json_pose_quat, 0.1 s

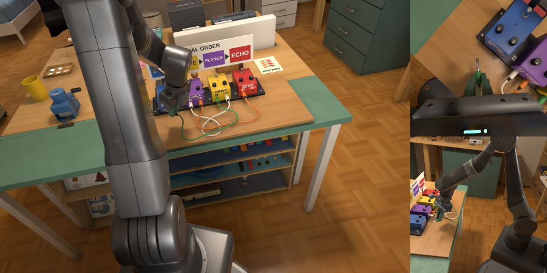R 513 148 88, 11 32 -94, 95 -32 0, 12. Camera -105 -208 631, 66 27 -70, 26 -96 -13
{"arm": {"position": [0.513, 0.148, 0.088], "rotation": [0.101, -0.801, -0.572, -0.142], "gripper": 0.012}}

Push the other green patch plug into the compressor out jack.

{"arm": {"position": [0.509, 0.148, 0.095], "rotation": [0.088, -0.850, -0.496, -0.150], "gripper": 0.000}}
